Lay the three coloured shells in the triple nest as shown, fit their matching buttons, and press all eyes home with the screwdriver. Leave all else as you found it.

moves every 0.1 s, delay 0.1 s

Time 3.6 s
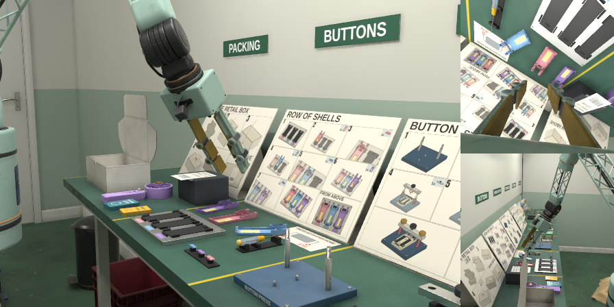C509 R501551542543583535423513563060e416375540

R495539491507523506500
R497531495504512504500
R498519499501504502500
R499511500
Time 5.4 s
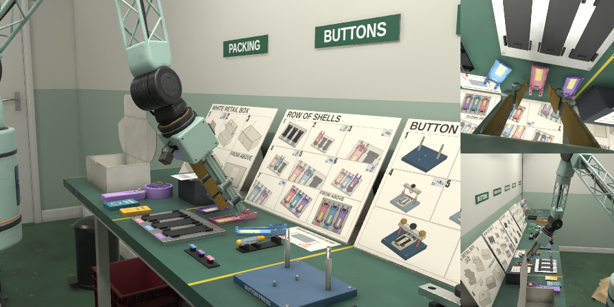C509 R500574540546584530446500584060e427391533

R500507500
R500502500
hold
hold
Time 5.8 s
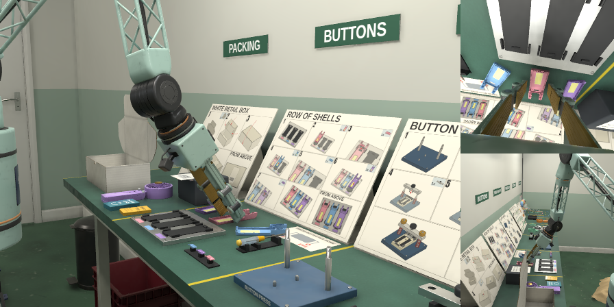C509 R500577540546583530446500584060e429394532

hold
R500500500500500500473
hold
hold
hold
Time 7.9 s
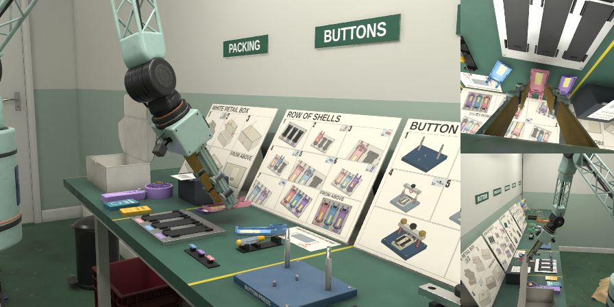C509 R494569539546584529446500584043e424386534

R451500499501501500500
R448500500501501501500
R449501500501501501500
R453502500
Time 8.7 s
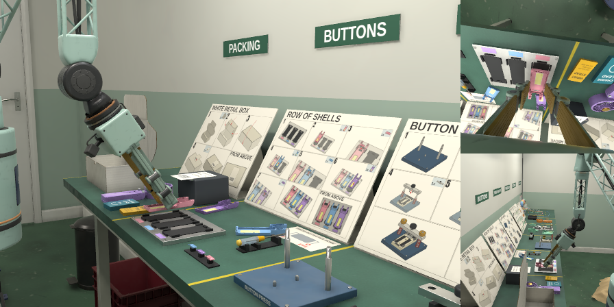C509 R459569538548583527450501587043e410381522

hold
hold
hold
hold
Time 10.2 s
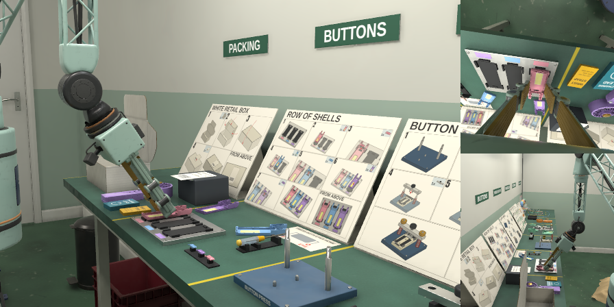C509 R458574538547584528449500586043e413385519

R500501500500500500500
hold
hold
R500501500500500500516
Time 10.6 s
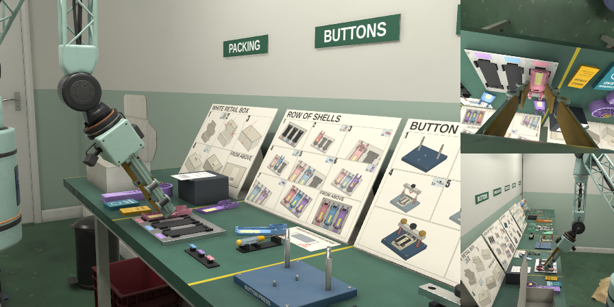C509 R458574538548583528449500586043e413386519

hold
hold
hold
hold
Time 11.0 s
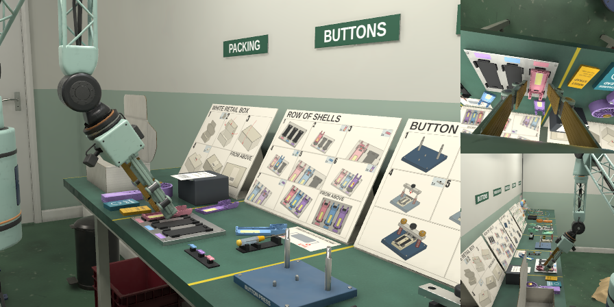C509 R458574538548583528449500586060e413386518

hold
R500495500
R500489500
R500486500
R503487499
R511492496500502500500
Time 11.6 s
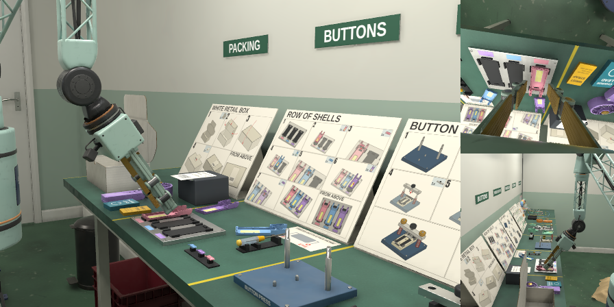C509 R458571538548583528449500586060e411382520

R521496492500506500500
R533500487501509500500
R543500482500512499500
R548500479500514499500
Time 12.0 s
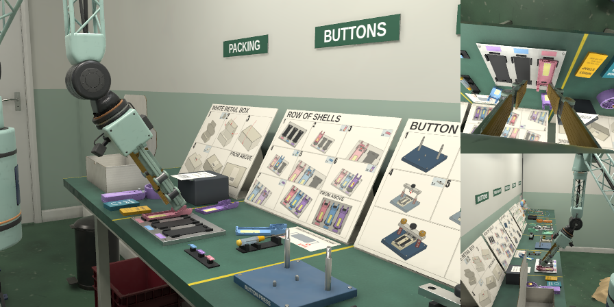C509 R467569535549583525456499590060e412381524

R549499480499514499500
R549500479499514498500
R550500479499515498500
R550499479498515498500
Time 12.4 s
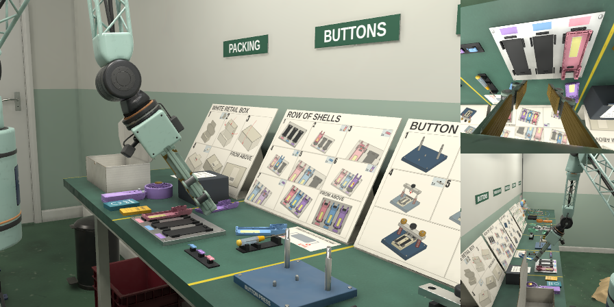C509 R487569527553583516474498597060e418384528

R549498480498515498500
R546498481498514498500
R540500484498512498500
R527499489498508498500
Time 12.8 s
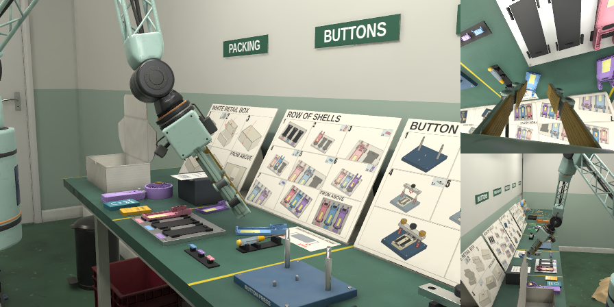C509 R508569518556583505494498600060e425388534

R514499494499505498500
R505498497
hold
R501500499499501499500
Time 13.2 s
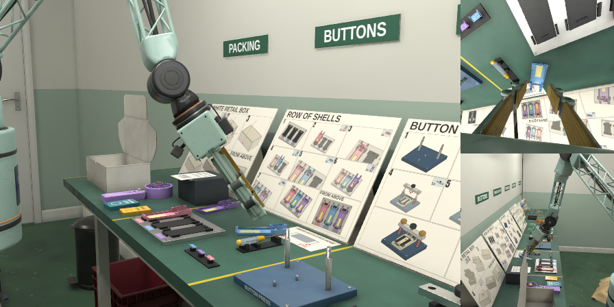C509 R515569515557582500501499600060e428390536

hold
R500500500
hold
hold
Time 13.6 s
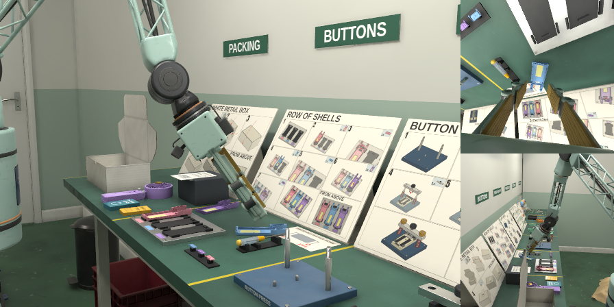C509 R515569515557582499502500600060e428390536

hold
R500502500
R500504500
R501509500
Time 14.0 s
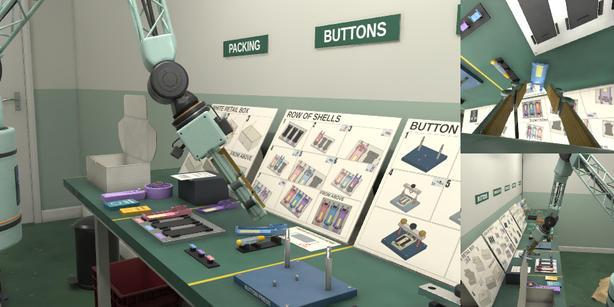C509 R515569515557582499502500600060e428390536

R500514500
R500517500
R500515500
R500510500
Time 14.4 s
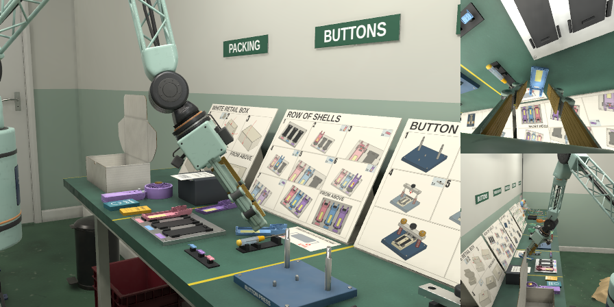C509 R515575515557582499502500600060e431394535

R500506500
hold
hold
R500500500
hold
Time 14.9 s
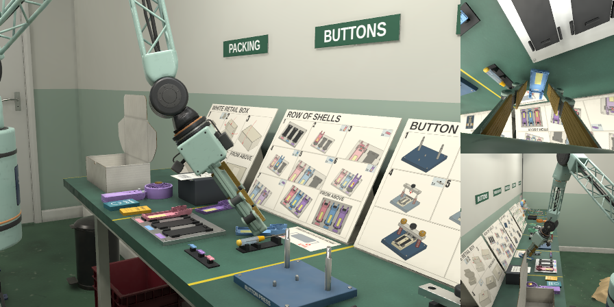C509 R515577515557582499502500600060e432396534

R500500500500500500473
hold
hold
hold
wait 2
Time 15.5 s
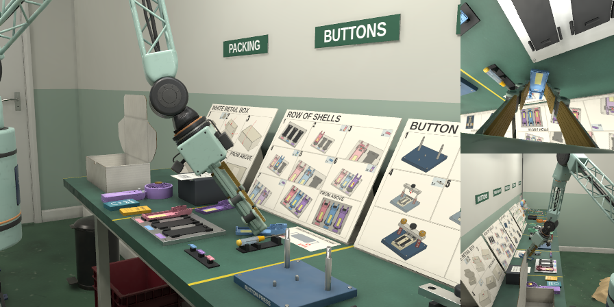C509 R515577515557582499502500600044e432396534

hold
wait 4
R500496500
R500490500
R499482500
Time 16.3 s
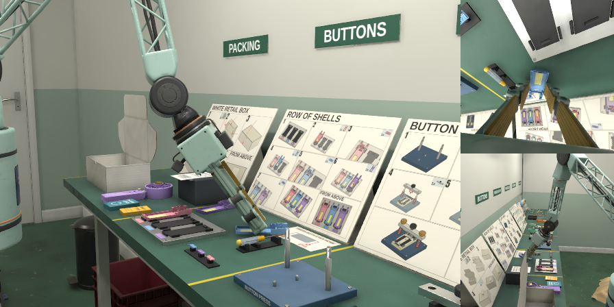C509 R515576515557582499502500600043e432396534

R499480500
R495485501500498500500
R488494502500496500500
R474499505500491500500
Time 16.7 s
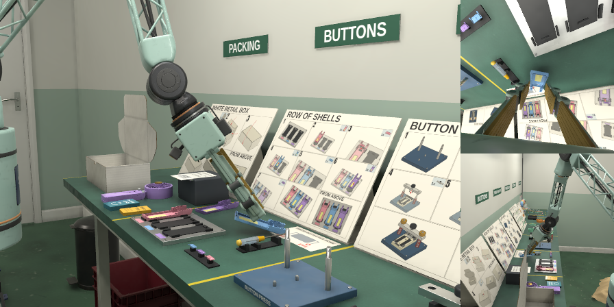C509 R514569515557582499501500600044e428390536

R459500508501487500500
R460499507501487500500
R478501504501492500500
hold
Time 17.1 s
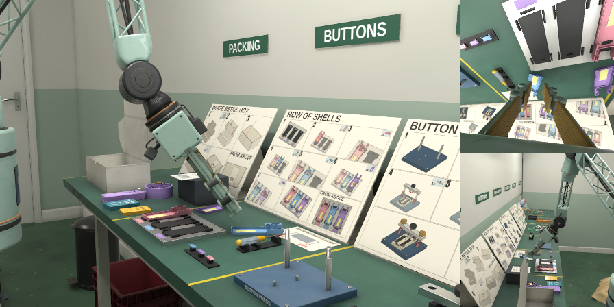C509 R500569518557582507486501599033e422387530

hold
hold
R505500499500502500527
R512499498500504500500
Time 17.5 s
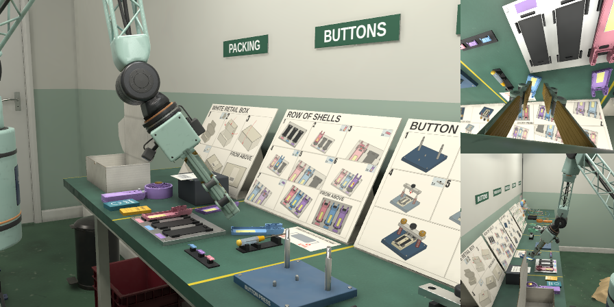C509 R499569518557582509485500599033e421387529

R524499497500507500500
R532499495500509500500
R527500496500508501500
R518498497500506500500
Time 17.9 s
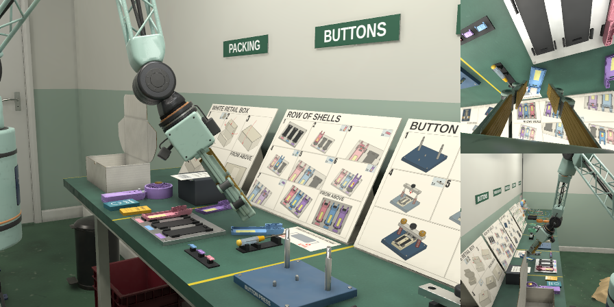C509 R510569516557582504495499600060e425389532

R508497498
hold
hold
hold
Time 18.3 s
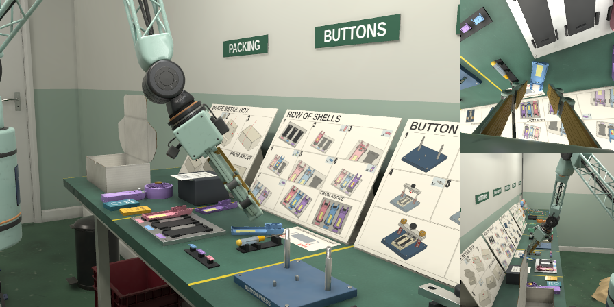C509 R513568516557582501498499600060e427389535

hold
hold
hold
R501502500500501500500
R501504500
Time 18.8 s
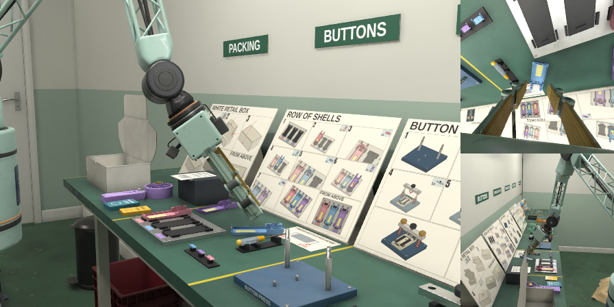C509 R513569516557582501498500600060e427389535

R501509500
R500514500499500500500
R500517500
R500516500
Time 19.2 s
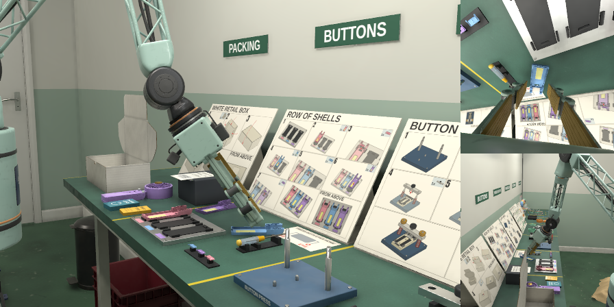C509 R513573516557582500499500600060e429392534

R500511500
R499506500
R499502500
hold
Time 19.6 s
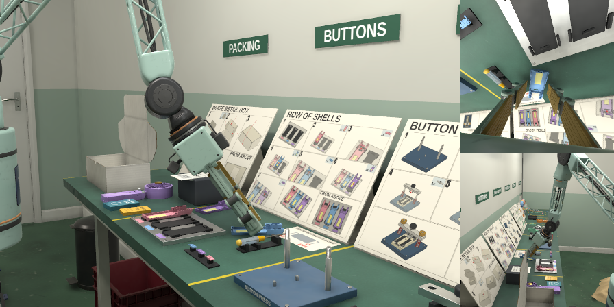C509 R513577516557582500499500600060e431396533

hold
R500500500500500500473
hold
hold
hold
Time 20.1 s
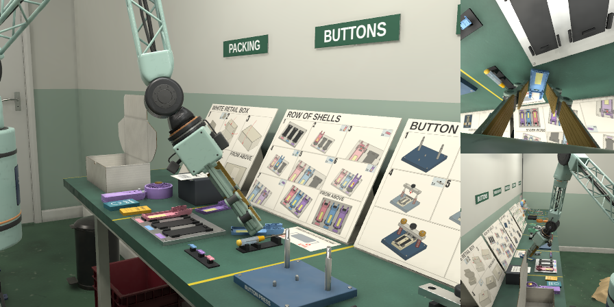C509 R513577516557582500499500600045e431396533

hold
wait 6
R500496500
R500491500
R500483500
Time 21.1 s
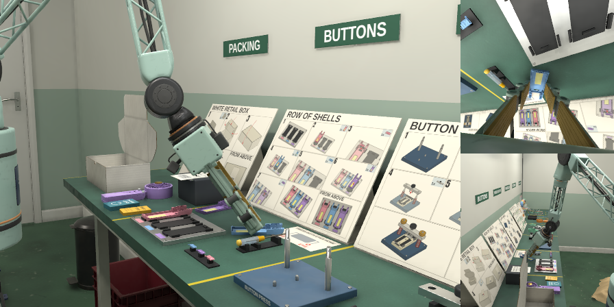C509 R513577516558582500499500600043e431396533

R499480500
R496484501500499501500
R491492502500497501500
R477499504501492500500
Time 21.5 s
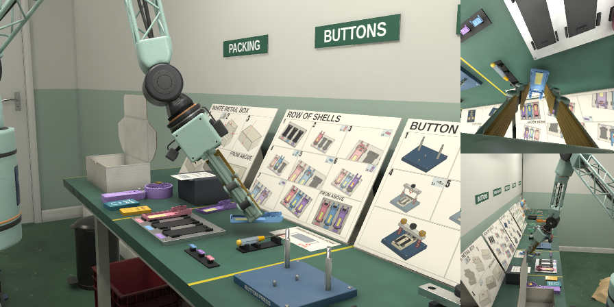C509 R512569516557582500499501600043e427390535

R463499507501487499500
R452500509501484499500
R447501510502482501500
R444501510502482501500
